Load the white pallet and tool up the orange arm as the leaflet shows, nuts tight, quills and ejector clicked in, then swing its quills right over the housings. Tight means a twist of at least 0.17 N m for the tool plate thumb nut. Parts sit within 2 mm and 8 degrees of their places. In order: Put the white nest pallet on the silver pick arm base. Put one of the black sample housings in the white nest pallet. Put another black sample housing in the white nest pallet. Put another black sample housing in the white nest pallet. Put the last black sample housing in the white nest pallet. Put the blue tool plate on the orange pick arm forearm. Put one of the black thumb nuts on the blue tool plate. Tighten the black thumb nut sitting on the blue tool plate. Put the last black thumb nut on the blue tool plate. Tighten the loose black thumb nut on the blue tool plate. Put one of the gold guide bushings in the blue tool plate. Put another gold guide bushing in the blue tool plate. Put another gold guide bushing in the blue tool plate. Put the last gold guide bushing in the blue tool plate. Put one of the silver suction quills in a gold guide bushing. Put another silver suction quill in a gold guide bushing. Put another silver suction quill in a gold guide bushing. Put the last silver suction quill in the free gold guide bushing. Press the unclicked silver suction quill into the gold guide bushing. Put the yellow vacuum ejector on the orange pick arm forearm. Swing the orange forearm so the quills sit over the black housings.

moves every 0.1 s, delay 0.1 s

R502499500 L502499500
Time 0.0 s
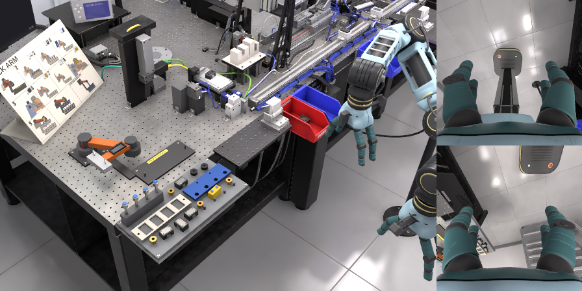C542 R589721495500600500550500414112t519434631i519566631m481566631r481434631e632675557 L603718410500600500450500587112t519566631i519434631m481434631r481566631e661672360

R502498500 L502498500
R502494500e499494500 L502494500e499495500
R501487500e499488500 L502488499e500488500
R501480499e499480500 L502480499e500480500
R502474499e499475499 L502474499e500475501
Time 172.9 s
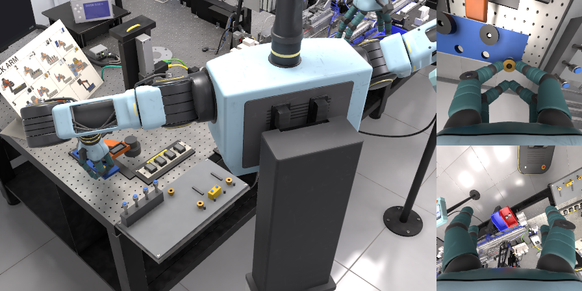C542 R602672554500600500405500470112t519434631i519566631m481566631r481434631e653628498 L410766518499600503586503449014t519515630i519485631m481494628r481506628e411668453

L501505499
L500505499
L500504499
L500503499
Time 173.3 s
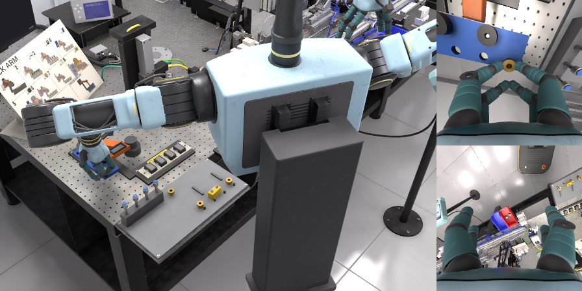C542 R602672554500600500405500470112t519434631i519566631m481566631r481434631e653628498 L410768518499600503586503449014t519515630i519485631m481494628r481506628e411668454

hold
hold
hold
Lt500491497i500516493m500507496r500492496
Lt500497499i500505498m500503499r500497499
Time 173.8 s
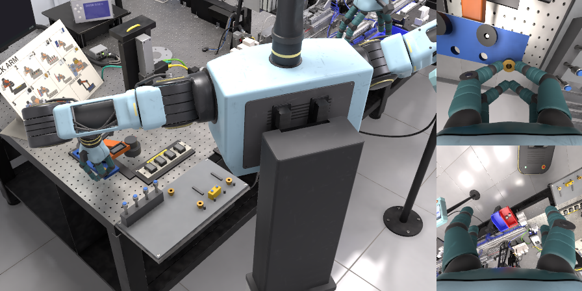C542 R602672554500600500405500470112t519434631i519566631m481566631r481434631e653628498 L411768518499600503586503449014t519514630i519485631m481494628r481506628e411669454

Lt500501500i500499500m500499500r500501500
Lt500503500i500497500m500497500r500503500
Lt500505500i500496500m500495500r500505500
hold
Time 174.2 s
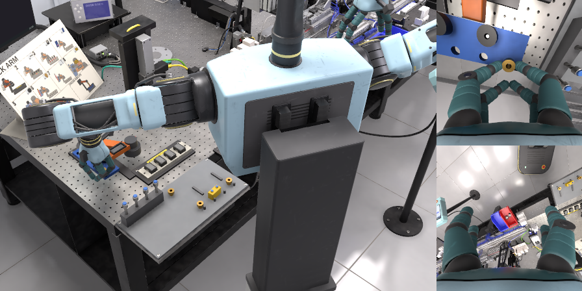C542 R602672554500600500405500470112t519434631i519566631m481566631r481434631e653628498 L411768518499600503586503449017t519516630i519482631m481492628r481508628e411669454

Lt500504500i500496500
Lt500504501m500499500
Lt500504501
Li500497501
hold
Lt500504502
L500499498t500506502i500497501m500495501r500505501
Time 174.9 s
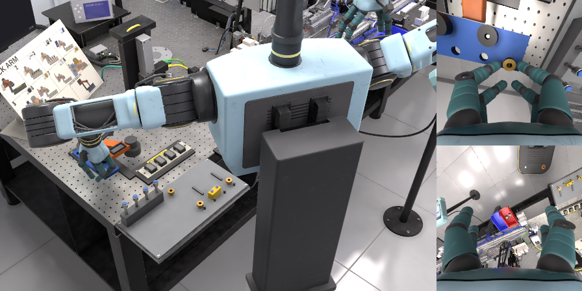C542 R602672554500600500405500470112t519434631i519566631m481566631r481434631e653628498 L410768518499600503586503449024t519519630i519479631m481489628r481512628e411669454

L500492498499499500500t500506502m500492502r500507502
L500482499499497500500t500504501i500498500m500492502r500508502
L501464499500491499500t500498500i500501500m500494502
L503448499500485499500m500496501r500504501
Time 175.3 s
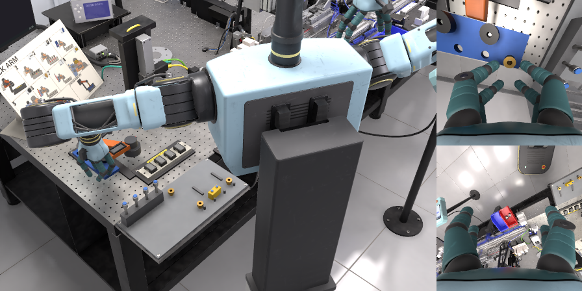C542 R601672554500600500405500470112t519434631i519566631m481566631r481434631e653628498 L410765518499600503587503450032t519525632i519477632m481482630r481518630e411668453

L508439499500480499500
L515438500500477499500
L523447500499476499500
L530457500499475499500
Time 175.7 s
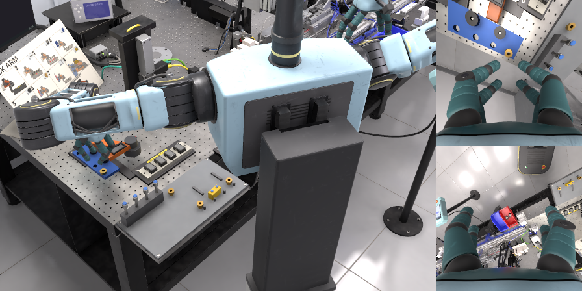C542 R602672554500600500405500470112t519434631i519566631m481566631r481434631e653628498 L413747518499600503595502470028t519522632i519478631m481479631r481521631e411662446

L538468501499475499500
L545477501499475499500
L552485501500475499500
L558492501500475499500
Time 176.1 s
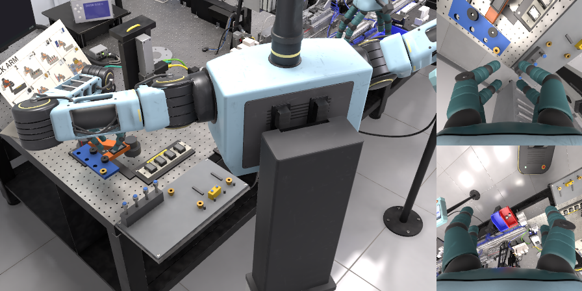C542 R602672554500600500405500470112t519434631i519566631m481566631r481434631e653628498 L425736518499600502600501498028t519522632i519478631m481479631r481521631e411660445

L562497501500475499500
L563500501499475499500e496511530
L561503501499475499500
L556507501500475499500
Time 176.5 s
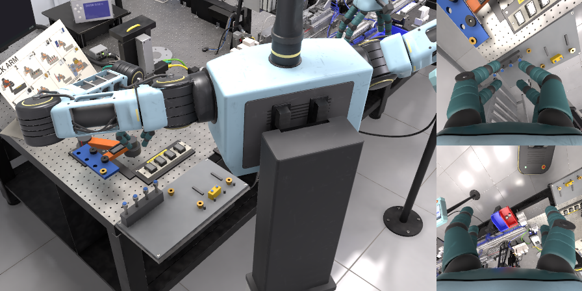C542 R602672554500600500405500470112t519434631i519566631m481566631r481434631e653628498 L445735519499600501597501526028t519522632i519478631m481479631r481521631e410663451

L550514500500475499500
L543521499500475499500
L536529499500475499500
L529536500500475499500
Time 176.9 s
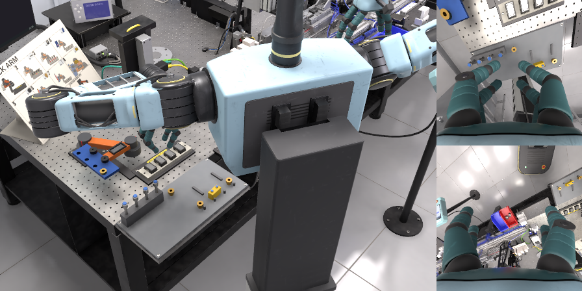C542 R602672554500600500405500470112t519434631i519566631m481566631r481434631e653628498 L459739519499600501588501548028t519522632i519478631m481479631r481521631e411668463

L521544499500475499500
L514550499500475499500
L507556499501475500500
L503560499501475500500
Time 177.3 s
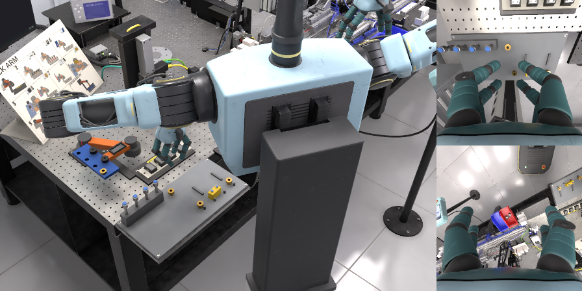C542 R602672554500600500405500470112t519434631i519566631m481566631r481434631e653628498 L467753519499600500571501571028t519522632i519478631m481479631r481521631e413676470

L500562498501475500500
L500561498500476500500e512525508
L499552498501480500500e511521507
L499539498501485500500
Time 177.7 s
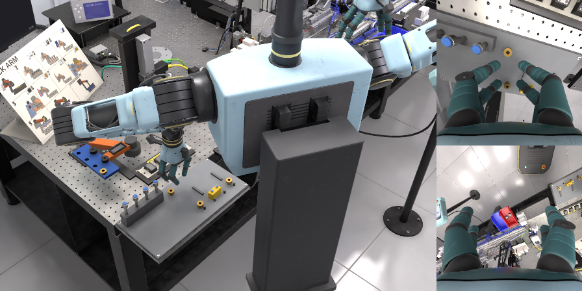C542 R602672554500600500405500470112t519434631i519566631m481566631r481434631e653628498 L468775520500600499545501589028t519522632i519478631m481479631r481521631e417685473

L499523499501490500500
hold
hold
hold
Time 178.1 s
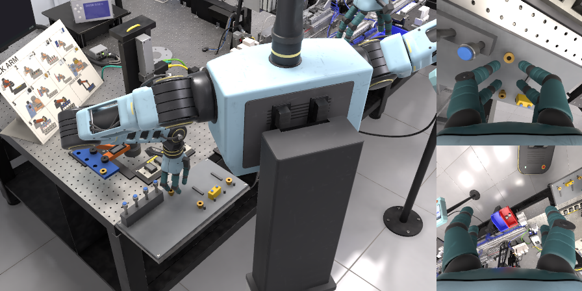C542 R602672554500600500405500470112t519434631i519566631m481566631r481434631e653628498 L468782519500600499535501594028t519522632i519478631m481479631r481521631e419689475

hold
L499504499
L499510499
L499516499
L500520499
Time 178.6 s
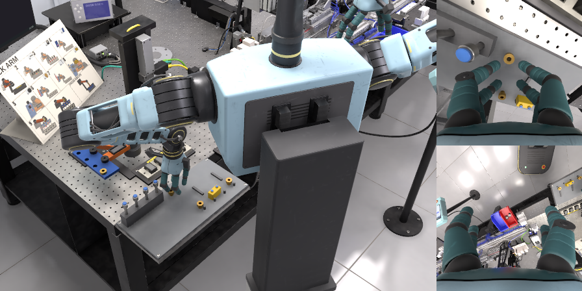C542 R602672554500600500405500470112t519434631i519566631m481566631r481434631e653628498 L468784520500600500535500594028t519522632i519478631m481479631r481521631e420690475

L500519499
L500516499
hold
hold
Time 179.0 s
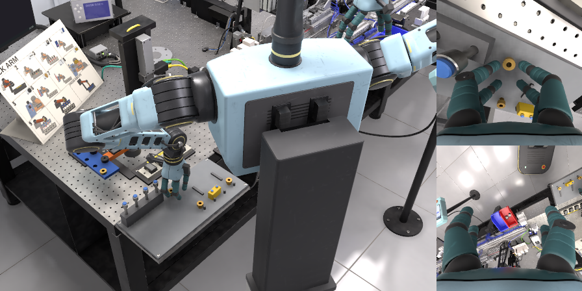C542 R602672554500600500405500470112t519434631i519566631m481566631r481434631e653628498 L468789520500600499535501594028t519522632i519478631m481479631r481521631e422693476

hold
Lt500493499i500507499m500505500r500495500
Lt500497499i500503499m500501500r500498500
Lt500494498i500509497m500508498r500492498
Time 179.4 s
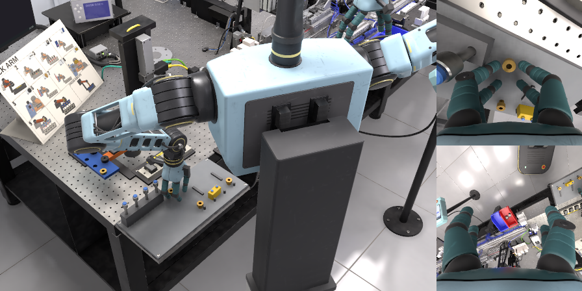C542 R602672554500600500405500470112t519434631i519566631m481566631r481434631e653628498 L468791519500600500535500594025t519521631i519479631m481480631r481520631e422693476

Lt500495500i500505500m500504500r500495500
Lt500501501i500499501
Lm500502501r500497501
Lm500503501r500496501
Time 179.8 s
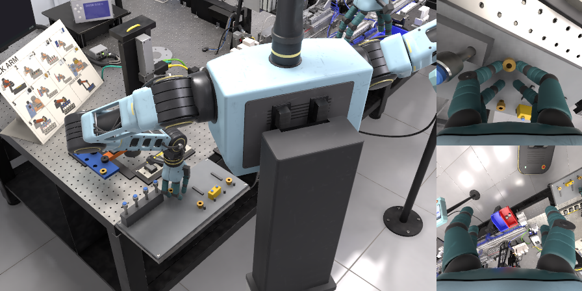C542 R602672554500600500405500470112t519434631i519566631m481566631r481434631e653628498 L468791520500600500535500594018t519517631i519483631m481485630r481514630e422693476

Lm500504501
Lt500495498i500506498m500504498r500496498
Lt500489497i500515495m500511495r500489495
L500500499t500495500i500505500m500501500r500501500
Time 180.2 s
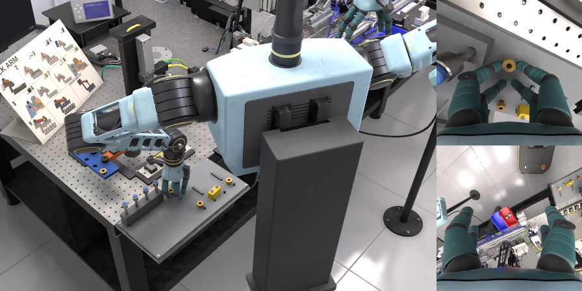C542 R602672554500600500405500470112t519434631i519566631m481566631r481434631e653628498 L468791519500600500535500594019t519518631i519482631m481488631r481510631e422693476

Lt500498499i500506498m500504499r500496499
Lt500493497i500513495m500509497r500491496
Lt500489495i500520491m500516492r500484492
hold
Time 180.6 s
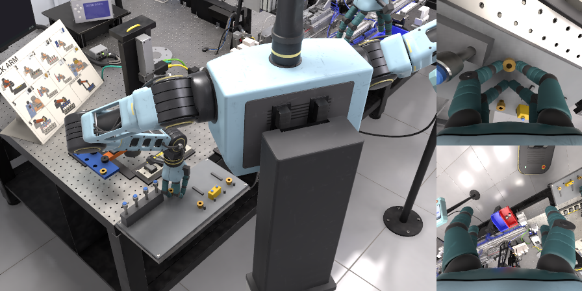C542 R602672554500600500405500470112t519434631i519566631m481566631r481434631e653628498 L468791519500600500535500594015t519516631i519484631m481493629r481506629e422693476

Lt500488496r500485493
Lm500514493
hold
hold
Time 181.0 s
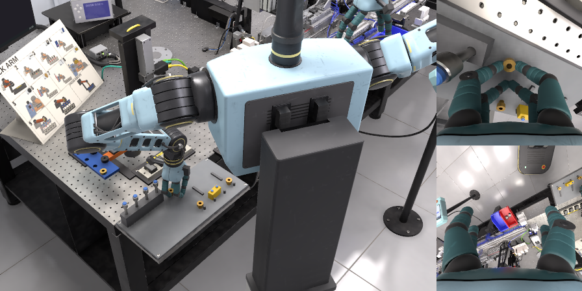C542 R602672554500600500405500470112t519434631i519566631m481566631r481434631e653628498 L468791519500600500535500594014t519515631i519485631m481494629r481505629e422693476

L500491499500501500500
L500480499500503500500
L499461499501511500500
L500445499500519500500
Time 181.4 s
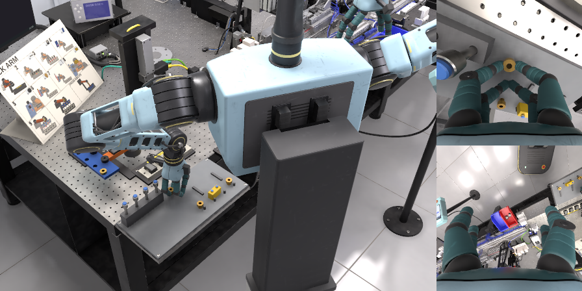C542 R602672554500600500405500470112t519434631i519566631m481566631r481434631e653628498 L468789520500600500536500593014t519515631i519485631m481494629r481505629e421692476

L498433498500526500500
L496428497500530500500
L484431495500534500500
L470438492499538500500
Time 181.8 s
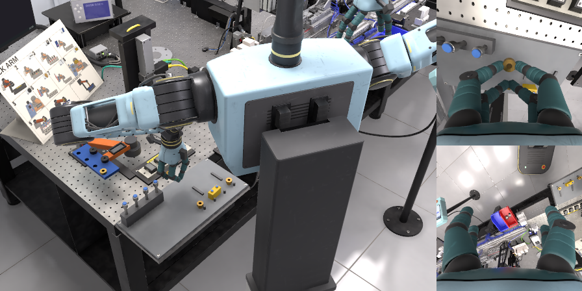C542 R602672554500600500405500470112t519434631i519566631m481566631r481434631e653628498 L467769519500600501557499582014t519515631i519485631m481494629r481505629e416683472

L452455488499541500500
L439471486499541500500
L430487487499540500500
L427496491500539500500
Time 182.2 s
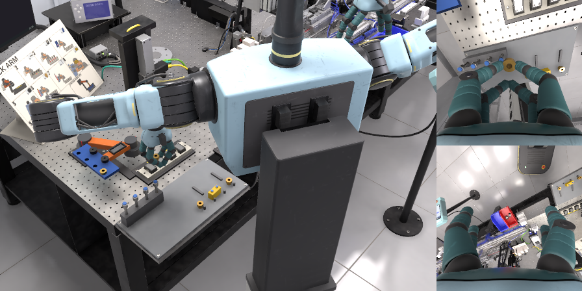C542 R602672554500600500405500470112t519434631i519566631m481566631r481434631e653628498 L455753517500600501587500550014t519515631i519485631m481494629r481505629e411670460

L425502499500538501500
L425505506500538501500
L426508513500537501500
L429511519500537501500
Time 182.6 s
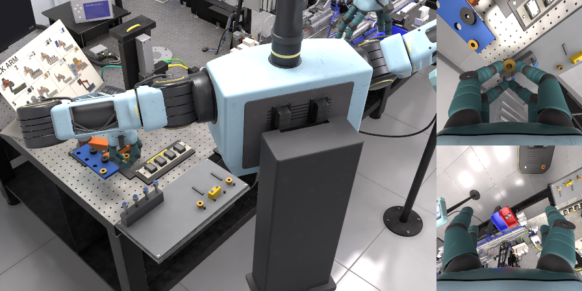C542 R602672554500600500405500470112t519434631i519566631m481566631r481434631e653628498 L434752515500600501599500515014t519515631i519485631m481494629r481505629e411665450

L434517522501538501500
L441523521501537501500e499509528
L458527515501532501500e500510527
L475525509501524502500e501510520
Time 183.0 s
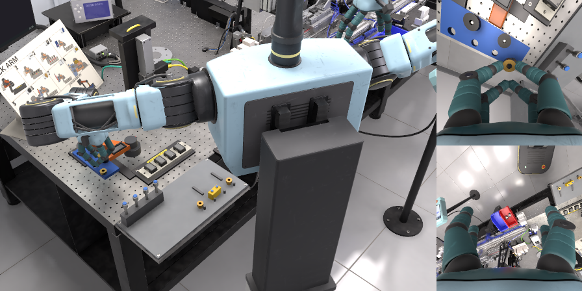C542 R602672554500600500405500470112t519434631i519566631m481566631r481434631e653628498 L409758523501600500595499468014t519515631i519485631m481494629r481505629e410667455

L489518503501515502500
hold
hold
hold
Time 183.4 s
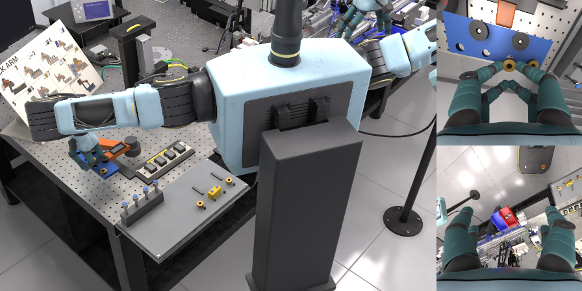C542 R601672554500600500405500470112t519434631i519566631m481566631r481434631e653628498 L402765525500600501586500449014t519515631i519485631m481494629r481505629e411669460

hold
hold
hold
hold
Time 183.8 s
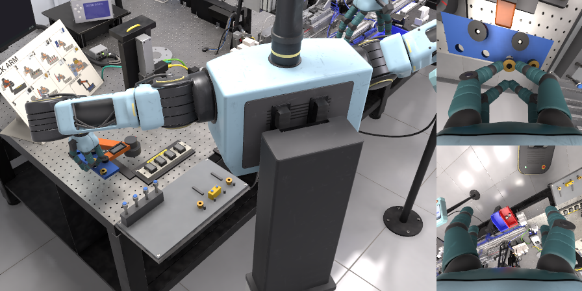C542 R602672554500600500405500470112t519434631i519566631m481566631r481434631e653628498 L402765525500600501586501448014t519515631i519485631m481494629r481505629e411669460

L501499499
hold
L501499499
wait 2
L501502499500500499500
L501504499
L501505499
L501504499
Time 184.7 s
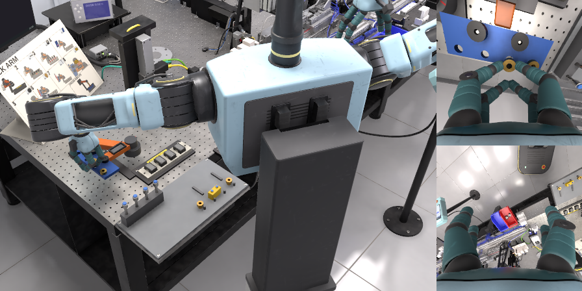C542 R602672554500600500405500470112t519434631i519566631m481566631r481434631e653628498 L402766525500600501586500448014t519515631i519485631m481494629r481505629e411670460

L501504499
L501504499
L501504499
L501504499
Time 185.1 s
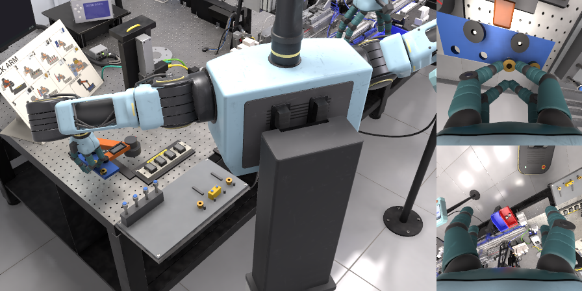C542 R602672554500600500405500470112t519434631i519566631m481566631r481434631e653628498 L403767525501600501586500448014t519515631i519485631m481494629r481505629e411670461

hold
hold
hold
L500501499t500494498i500510497m500507497r500493497
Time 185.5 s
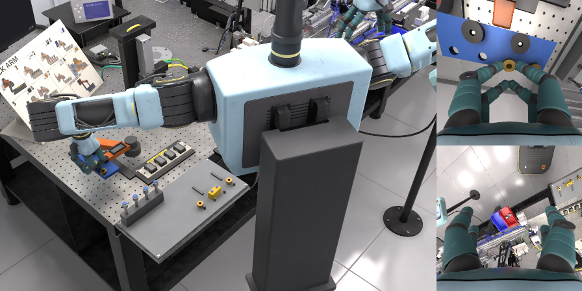C542 R602672554500600500405500470112t519434631i519566631m481566631r481434631e653628498 L403768525500600501586500448014t519515631i519485631m481494629r481505629e411671461

Lt500501500i500501500m500499500r500499500
Lt500502500i500498500m500498500r500502500
Lt500504500i500496500m500496500r500504500
Lt500506500i500493500m500491500r500512500
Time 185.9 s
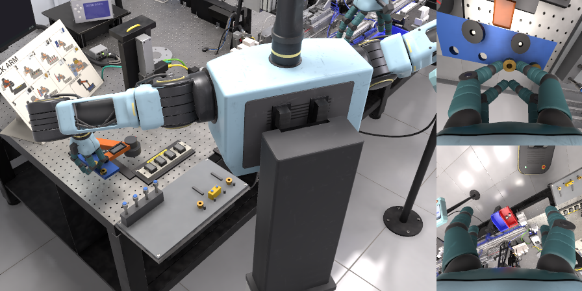C542 R602672554500600500405500470112t519434631i519566631m481566631r481434631e653628498 L403768525500600501586500448017t519517631i519484631m481491630r481506630e411671461

Lt500507500i500493500m500490501r500512501
Lt500507500i500492500m500491501r500510501
L501500499t500505501r500506501
Lt500500501i500499501
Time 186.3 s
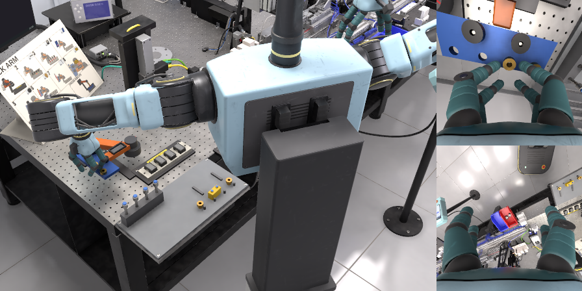C542 R602672554500600500405500470112t519434631i519566631m481566631r481434631e653628498 L402768525501600501586500448030t519523630i519477630m481482630r481518631e411671461

Lt500497500i500506499m500505499r500495499
Lt500492498i500515496m500513496r500487496
Lt500487496i500520493m500519493r500481492
L500495499t500491497i500514495m500513495r500487494
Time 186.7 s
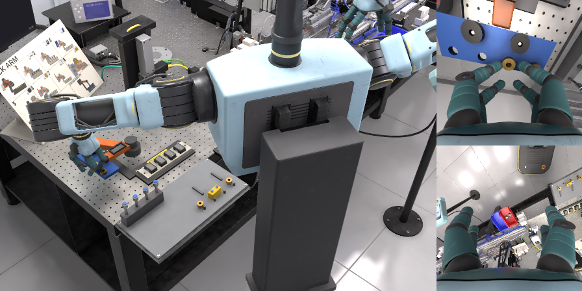C542 R602672554500600500405500470112t519434631i519566631m481566631r481434631e653628498 L403768525501600501586500448018t519518630i519484629m481488629r481512629e411671461

L501487499500499500500t500498500i500504499m500499500r500501500
L507475497500496500500t500503501i500496502m500488504r500512504
L519464494500492500500t500506502i500491503m500485504r500515504
L535464491500487500500t500506502i500491503
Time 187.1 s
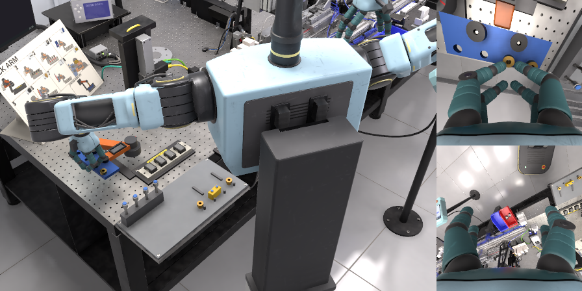C542 R601672554500600500405500470112t519434631i519566631m481566631r481434631e653628498 L403765525501600501586500450012t519516629i519488628m481490628r481510628e411669460

L552476487500483500500r500507502
L564490484500480500500m500497501
L571500482499479499500
L573504481499479499500
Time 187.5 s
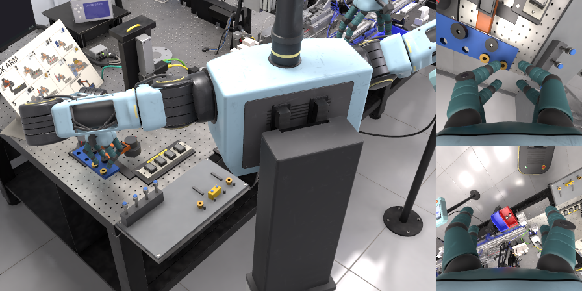C542 R602672554500600500405500470112t519434631i519566631m481566631r481434631e653628498 L420756521499600502595501467026t519521631i519479631m481479631r481522631e410666453

L574506480499479499500
L574507480500479499500
L574510481500479499500
L573515481500479499500e503520526
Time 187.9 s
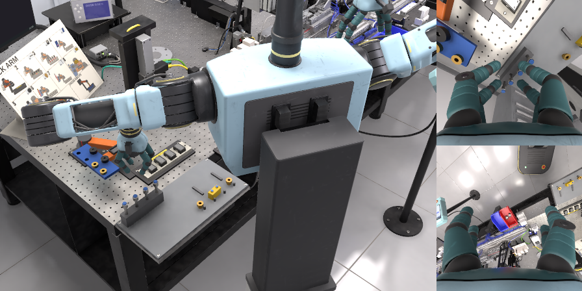C542 R602672554500600500405500470112t519434631i519566631m481566631r481434631e653628498 L443759515499600501600501490027t519522631i519479631m481478631r481522631e411668454

L571520482500479499500
L568526482500479499500
L566532482500478499500
L563537483500479499500
